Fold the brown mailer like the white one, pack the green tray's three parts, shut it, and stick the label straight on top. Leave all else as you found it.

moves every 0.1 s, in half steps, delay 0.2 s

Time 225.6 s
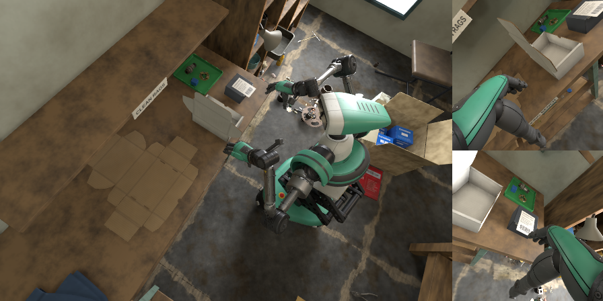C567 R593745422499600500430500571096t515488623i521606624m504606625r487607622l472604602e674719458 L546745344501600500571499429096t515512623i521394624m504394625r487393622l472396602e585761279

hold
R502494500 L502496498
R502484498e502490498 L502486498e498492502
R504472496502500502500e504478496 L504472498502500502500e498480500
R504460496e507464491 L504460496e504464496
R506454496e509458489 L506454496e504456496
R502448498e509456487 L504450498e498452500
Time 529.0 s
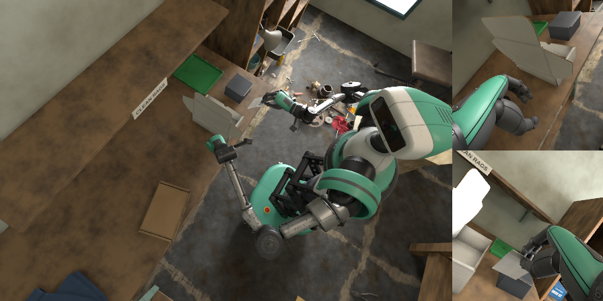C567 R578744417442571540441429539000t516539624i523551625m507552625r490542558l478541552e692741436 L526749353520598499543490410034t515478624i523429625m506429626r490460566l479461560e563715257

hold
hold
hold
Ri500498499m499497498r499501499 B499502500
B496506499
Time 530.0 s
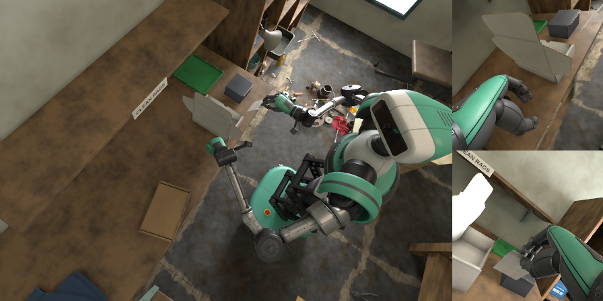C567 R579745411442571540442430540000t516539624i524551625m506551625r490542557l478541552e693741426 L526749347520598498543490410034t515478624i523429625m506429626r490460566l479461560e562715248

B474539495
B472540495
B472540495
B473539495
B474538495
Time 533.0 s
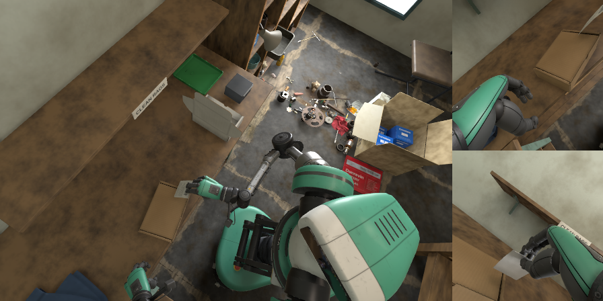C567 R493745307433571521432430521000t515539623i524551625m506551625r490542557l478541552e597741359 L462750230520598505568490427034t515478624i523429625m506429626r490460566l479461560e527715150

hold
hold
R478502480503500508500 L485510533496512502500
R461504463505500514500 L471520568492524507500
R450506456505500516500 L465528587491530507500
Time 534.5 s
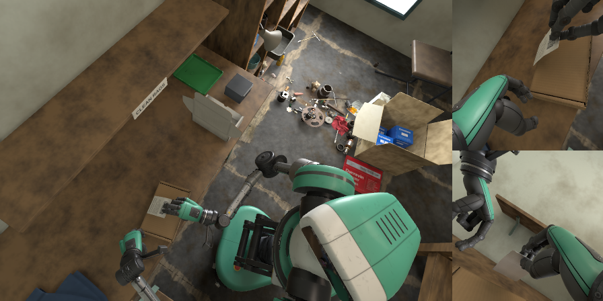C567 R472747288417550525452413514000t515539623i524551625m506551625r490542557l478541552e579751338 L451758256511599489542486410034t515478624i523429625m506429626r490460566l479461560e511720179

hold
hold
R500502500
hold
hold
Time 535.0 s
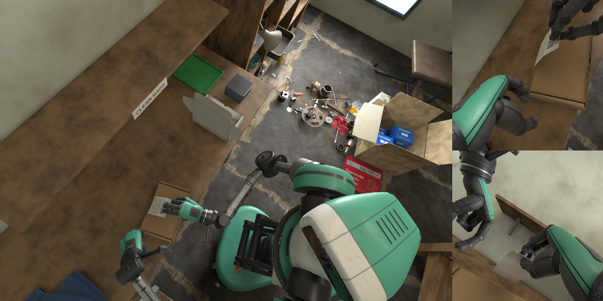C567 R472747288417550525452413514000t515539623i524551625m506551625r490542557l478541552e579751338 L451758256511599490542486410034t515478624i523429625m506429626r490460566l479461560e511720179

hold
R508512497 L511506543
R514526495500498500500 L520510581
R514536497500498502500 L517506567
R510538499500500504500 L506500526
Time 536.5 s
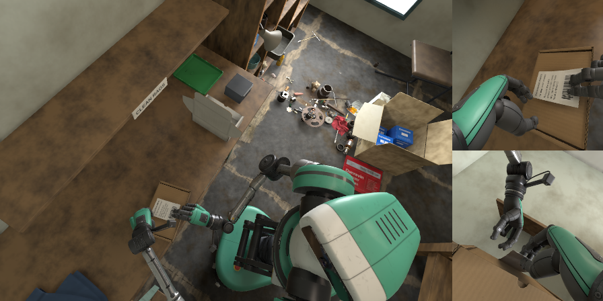C567 R480766286410534526467406509000t515539623i524551625m506551625r490542557l478541552e585755336 L457762278511599489542485411034t515478624i523429625m506429626r490460566l479461560e509723194

L505534516502500500500
L502526506
Rt501506499i500498500 L502520498
Li501497501
R500500500 Lm501495502
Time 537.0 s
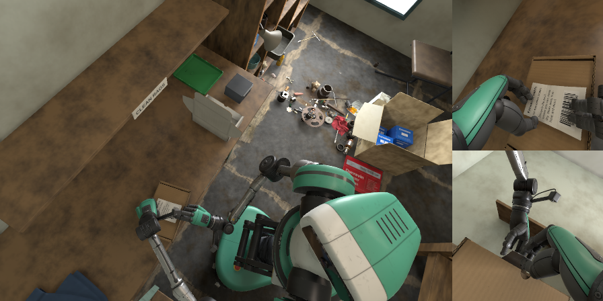C567 R481768285409531526470405509000t515539623i524551625m506551625r490542557l478541552e585755335 L459769287510599491542487410031t515478624i523431624m506432624r490460566l479461560e510725200

Li501496502
Rt501504498m500498499 L504518496i501495502m501494502
R498498500t500501500i500499500m500499500 L513518493m500493502
R498496500t500499500i500501500m500501500 L525518490i501494501
R500494500t500499500m500502500 L535518487i501494501m500495502
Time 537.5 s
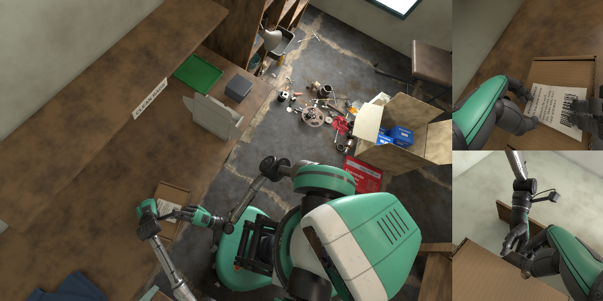C567 R482768285409531526470405509000t515539624i524552626m506552625r490542557l478541552e585755335 L459769287510599492543488410032t515478624i523431625m507431624r490460566l479461560e510725199

R500494500t500498500i500503500m500502500 L537518487496502496500e504506476
R500494500t500498500i500503500m500503500 L535516487i501497501
R500494500t500495500i500508500m500506500r500499501l500499501 L533516487t500499500i501499500
Rt500494499m500507500r500498503l501498503 L523516490t501495499i500504499m500502500r500500499l500500499
Rt500495499r501497504l501498503 Lt501490499i499507499m500504499r500500497l500500497
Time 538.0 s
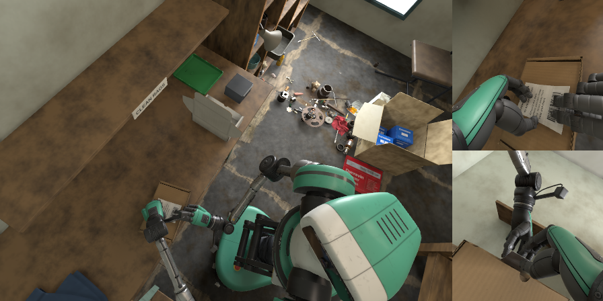C567 R481767285409531526470405509004t515535625i524554626m506554625r490542557l478541552e585755335 L465769285509599492543489410037t515478624i524425626m506427625r490460566l479461560e511726194

Ri499502500r500499506l501498503 Lt501488498i499509499m500506499l501500497
Rl500500504 Lr500500497
Rr500501503 L503514492t499509501i501501500m500498501r500500502l500500502
Rr500500502l500501503 Lt499512502r500500502l500500502
R504498500r500500502
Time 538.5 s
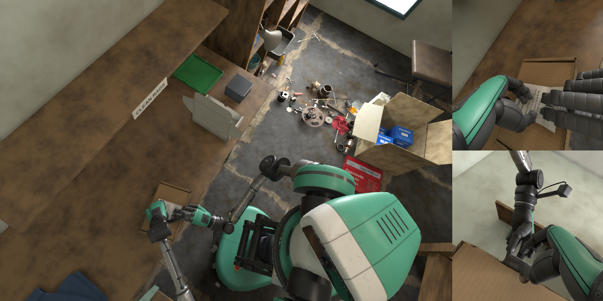C567 R481766285409531526470405509018t515529624i524561626m506561625r490540564l478539557e585755335 L468769285510599492542488410020t516466622i523430625m506432624r490460563l479461557e512727193

R506498500t500502501l501500501 Lr500500501l500500501
R508500497t499503500 Lm500497501
R510500497t499504500 Li500501501
R510498497t499504499 Lm501496502
R510498495t499505499
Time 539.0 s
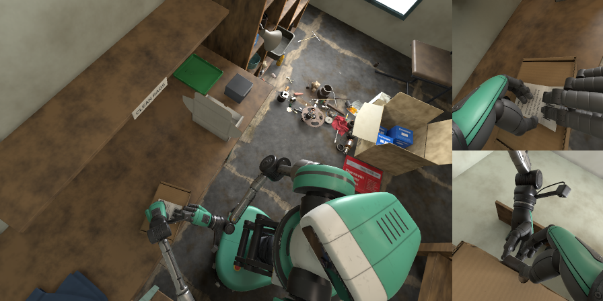C567 R482766285409531526470405509019t516528625i523561626m506561625r490540566l479539560e585755335 L468769285510599492542488410033t515477624i524428625m506431624r490460566l479461559e512727193

R512498495
R514498495t499506499 Lm500496502
R521498492500502498500t500504499 Li500498500m500495502
R525500492t500501500 Lm500495502
R533500491500502496500 Lm500495502
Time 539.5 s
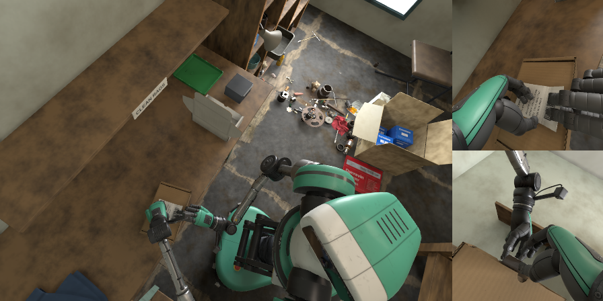C567 R485766284409531527470405509014t515533624i523561626m506561625r490540566l479539560e587755335 L468769285510599491542488410033t515478624i524430626m506430625r490460566l479461559e512727193

R535500491500502494500 Lm500494502
R524502494
hold
Li500498501m500494503
R498500500
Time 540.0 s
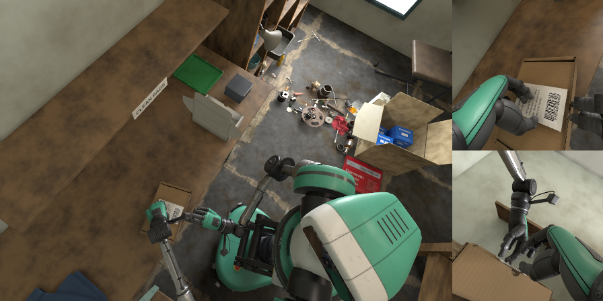C567 R493766282410534528467406510013t515533624i523561626m506561625r490540566l479539560e591756336 L468769285510599491542488410033t515478624i524429625m506430625r490460566l479461559e512727193

R502502498498498498500
R516522495495498486500 Lm500493503
R527542492492498473500
R522550494492498469500e517502507 Li499498500
R504546500492498473500 L502516496
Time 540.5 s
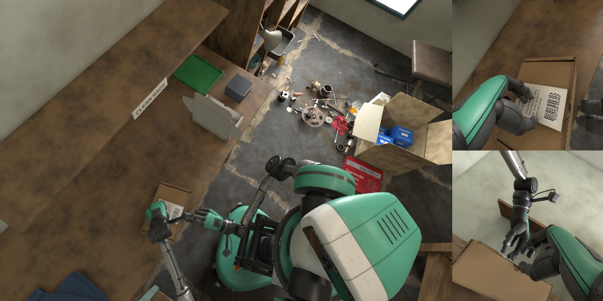C567 R495769281412541526461409511013t515533624i523561626m506561625r490540566l479539560e593757336 L468769285510599491542488410033t515478624i524429626m506430625r490460566l479461559e512727193

R484534503494500480500 L515516491m500493503
R478522506497500488500 L531518486i500498500m500492503
R484510503 L543518483
L547520482i501500500m501495502
L549522484496500494500i501501500m502498502
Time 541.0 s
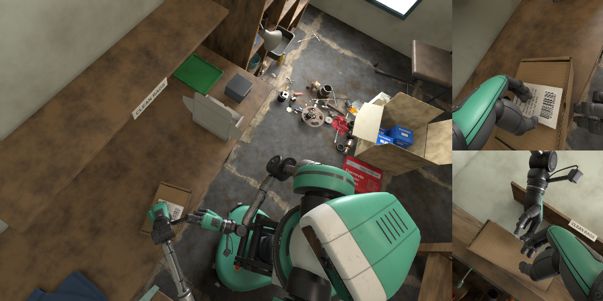C567 R495779281421557523445418516013t515533624i523561626m506561625r490540566l479539560e594757336 L472769283509599492543489410037t515478624i523427626m505425626r490460566l479461559e513728189

L549522482496498494500i501502500m502500502
L547522482m502502502
L543520483i500501500m502502502
L529520486
L515518491m501501502
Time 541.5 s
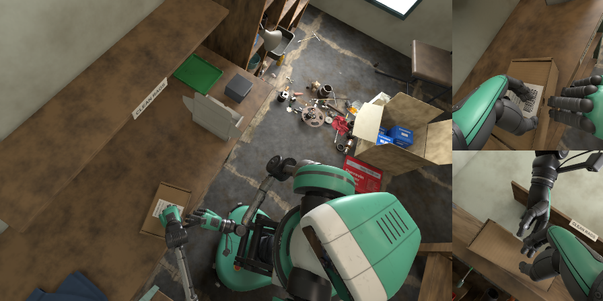C567 R495779281421557523445418516013t515533624i523561626m506561625r490540566l479539560e594757336 L483769280508599492544489411035t515478624i524429626m507427626r490460566l479461559e516731183

hold
hold
L513518491
L519514488m500499502
L515496487
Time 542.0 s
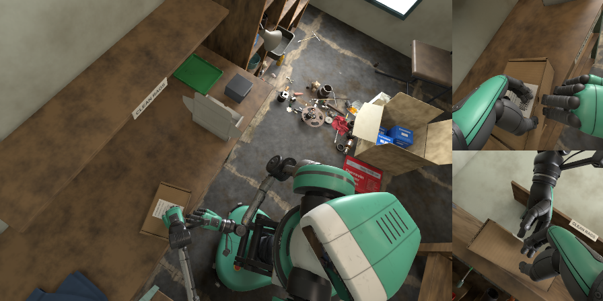C567 R495779281421557523445418516013t515533624i523561626m506561625r490540566l479539560e594757336 L484769280509599492544489411034t515478624i524429626m507429625r490460566l479461559e516731182

R498500502 L505474482
R486500505 L493454464
R476500506 L490444447m500501499
R470498506 L489446433m499501498
R470498506 L489454435
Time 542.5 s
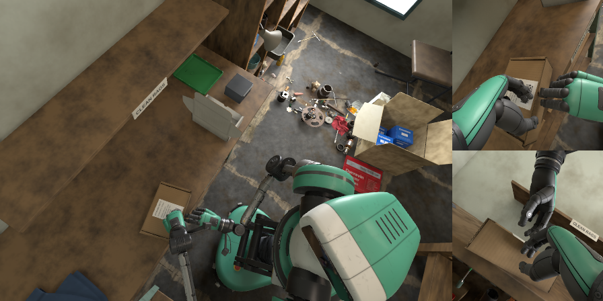C567 R493779282421557523445418516013t515533624i523561626m506561625r490540566l479539560e593757336 L485763274510599490544487411035t515478624i524429626m507428627r490460566l479461559e516729178

R469500508 L493472458
R469500510m501501501
R469500510i501502500
R475500508 L500500502
R500494500i500501500
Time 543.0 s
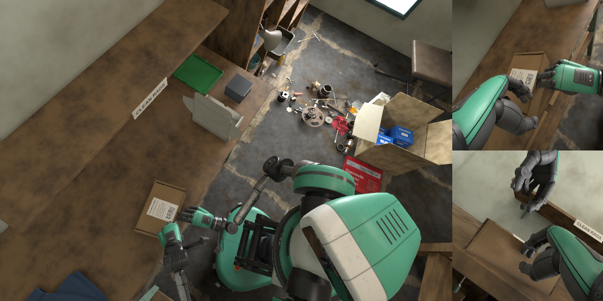C567 R485779284421557523445418516013t515533624i523560625m506560625r490540566l479539560e590757335 L484755263511599490543487411034t515478624i524429626m506429625r490460566l479461559e517724169

R529488492m500501501
R545486488m500501500e519500513
R543486489 Le498492498
R527492492
hold
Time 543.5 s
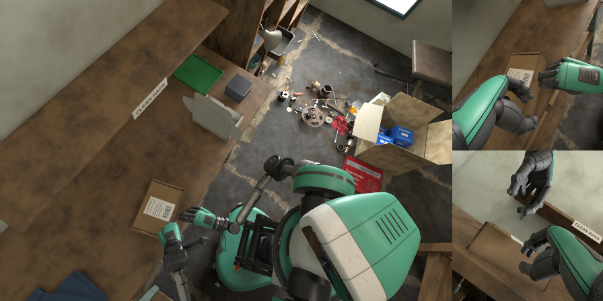C567 R489777283421557523445418516014t515533624i524562625m507562626r490540566l479539560e591756336 L484755263511599490543486411034t515478624i524429626m506429625r490460566l479461559e517724169

Rm500499500
hold
B499500500
B490499500
B475499500
B460499499
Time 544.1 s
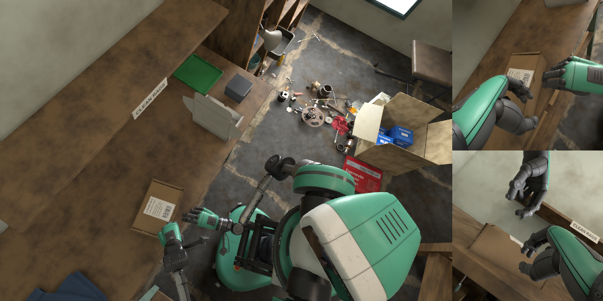C567 R491776282421557523445418516014t515533624i524562625m507561625r490540566l479539560e592756337 L484755263511599490543486411034t515478624i524429626m506429625r490460566l479461559e517723169

B451500499
B449499500
B455499500
B469499500
B486500499
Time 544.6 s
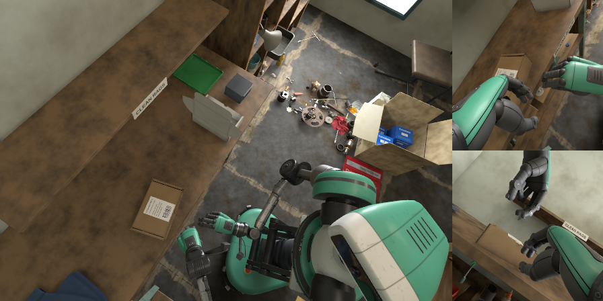C567 R511776277421557523445418516014t515533624i524562625m507561625r490540566l479539560e612756331 L504755257510599490543487411034t515478624i524429626m506429625r490460566l479461559e536723163

hold
hold
hold
hold
hold
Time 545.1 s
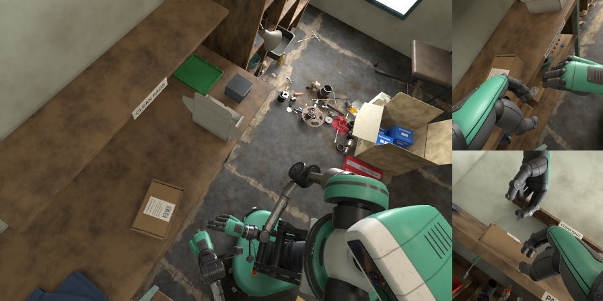C567 R518777275422558523445418516014t515533624i524562625m507561625r490540566l479539560e620756329 L510756256511599490543486411034t515478624i524429626m506429625r490460566l479461559e544723161

hold
hold
hold
hold
hold
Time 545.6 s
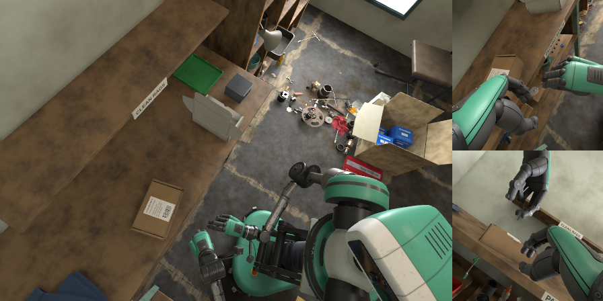C567 R519776275421557523445418516014t515533624i524562625m507561625r490540566l479539560e620756329 L511755256511599490543486411034t515478624i524429626m506429625r490460566l479461559e544723161

hold
hold
hold
hold
hold
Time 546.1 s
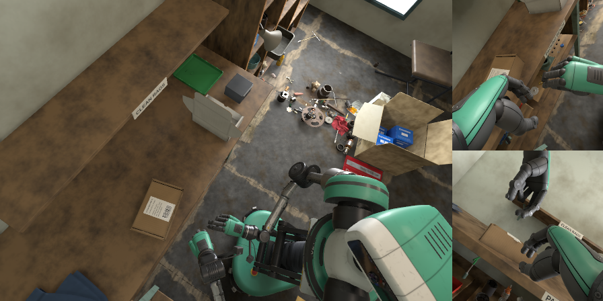C567 R519776275421557523445418516014t515533624i524562625m507561625r490540566l479539560e620756329 L511755256511599490543486411034t515478624i524429626m506429625r490460566l479461559e544723161

hold
hold
hold
hold
hold
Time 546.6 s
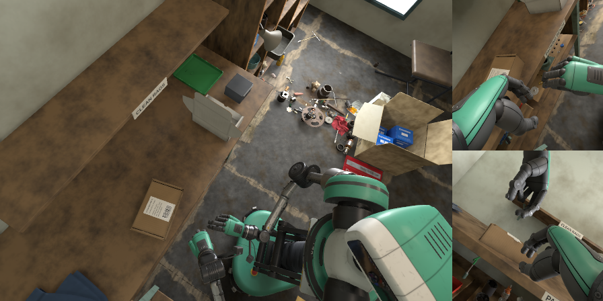C567 R519776275421557523445418516014t515533624i524562625m507561625r490540566l479539560e620756329 L511755256511599490543486411034t515478624i524429626m506429625r490460566l479461559e544723161

done
